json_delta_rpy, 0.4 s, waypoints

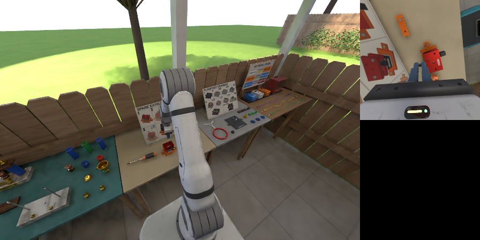R 557 -93 115, -1 0 -100, -96 26 1, 8. Base. Camera -2 110 768, 67 -36 -65, -47 -88 0

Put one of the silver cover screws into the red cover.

{"arm": {"position": {"x": -36.3, "y": 45.0, "z": 0.9}, "rotation": {"roll": 0.4, "pitch": 0.1, "yaw": 25.5}, "grip": 0.00}, "base": {"forward": -0.2, "left": 0.0, "turn_left": 0.0}}
